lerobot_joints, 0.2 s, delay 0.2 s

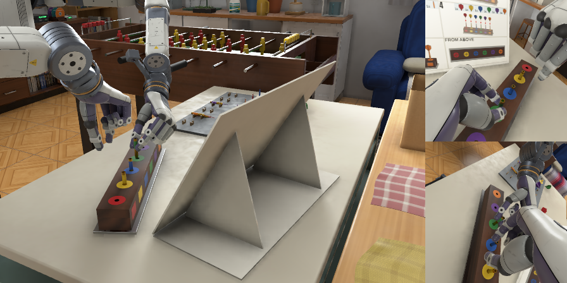R joints 69 80 -80 124 104 -53 -40, 397 -242 134, 0 0 -100, 25 97 0, 10, tips 15 29 124, 15 64 125, 6 43 74, -10 40 66, -22 39 60. L joints 89 15 -123 96 -6 1 152, 441 -150 85, -47 -57 -67, -77 64 1, 0, tips 15 -36 124, 16 -54 126, 7 -44 66, -10 -42 59, -22 -41 54. Torso joints 655. Base. Camera 651 -969 448, -5 92 -40, 100 5 0
{"right_j1.pos": 68.9, "right_j2.pos": 79.6, "right_j3.pos": -79.9, "right_j4.pos": 124.2, "right_j5.pos": 103.7, "right_j6.pos": -52.8, "right_j7.pos": -39.8, "right_grip.pos": 10, "right_thumb_x.pos": 15.2, "right_thumb_y.pos": 29.3, "right_thumb_z.pos": 124.2, "right_index_x.pos": 15.4, "right_index_y.pos": 64.5, "right_index_z.pos": 125.4, "right_middle_x.pos": 6.1, "right_middle_y.pos": 43.4, "right_middle_z.pos": 74.1, "right_ring_x.pos": -10.0, "right_ring_y.pos": 40.5, "right_ring_z.pos": 66.2, "right_little_x.pos": -21.5, "right_little_y.pos": 38.8, "right_little_z.pos": 59.9, "left_j1.pos": 89.4, "left_j2.pos": 15.1, "left_j3.pos": -122.9, "left_j4.pos": 95.8, "left_j5.pos": -6.4, "left_j6.pos": 1.5, "left_j7.pos": 152.4, "left_grip.pos": 0, "left_thumb_x.pos": 15.0, "left_thumb_y.pos": -35.6, "left_thumb_z.pos": 124.3, "left_index_x.pos": 16.2, "left_index_y.pos": -54.1, "left_index_z.pos": 126.2, "left_middle_x.pos": 6.7, "left_middle_y.pos": -44.2, "left_middle_z.pos": 65.8, "left_ring_x.pos": -9.8, "left_ring_y.pos": -42.0, "left_ring_z.pos": 59.1, "left_little_x.pos": -21.7, "left_little_y.pos": -40.6, "left_little_z.pos": 54.0, "t1.pos": 655.2, "forward.pos": 0.0, "left.pos": 0.0, "turn_left.pos": 0.0}

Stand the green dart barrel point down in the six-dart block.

{"right_j1.pos": 68.9, "right_j2.pos": 79.6, "right_j3.pos": -79.9, "right_j4.pos": 124.2, "right_j5.pos": 103.7, "right_j6.pos": -52.8, "right_j7.pos": -39.8, "right_grip.pos": 10, "right_thumb_x.pos": 15.2, "right_thumb_y.pos": 29.1, "right_thumb_z.pos": 124.2, "right_index_x.pos": 15.4, "right_index_y.pos": 64.4, "right_index_z.pos": 125.0, "right_middle_x.pos": 6.0, "right_middle_y.pos": 43.4, "right_middle_z.pos": 73.6, "right_ring_x.pos": -10.1, "right_ring_y.pos": 40.8, "right_ring_z.pos": 65.8, "right_little_x.pos": -21.1, "right_little_y.pos": 38.8, "right_little_z.pos": 60.2, "left_j1.pos": 89.2, "left_j2.pos": 14.8, "left_j3.pos": -123.3, "left_j4.pos": 96.0, "left_j5.pos": -6.4, "left_j6.pos": 0.2, "left_j7.pos": 152.2, "left_grip.pos": 0, "left_thumb_x.pos": 15.8, "left_thumb_y.pos": -42.0, "left_thumb_z.pos": 122.4, "left_index_x.pos": 17.2, "left_index_y.pos": -46.5, "left_index_z.pos": 123.8, "left_middle_x.pos": 6.7, "left_middle_y.pos": -44.2, "left_middle_z.pos": 65.7, "left_ring_x.pos": -10.0, "left_ring_y.pos": -41.3, "left_ring_z.pos": 59.8, "left_little_x.pos": -21.3, "left_little_y.pos": -40.6, "left_little_z.pos": 54.0, "t1.pos": 655.2, "forward.pos": 0.0, "left.pos": 0.0, "turn_left.pos": 0.0}
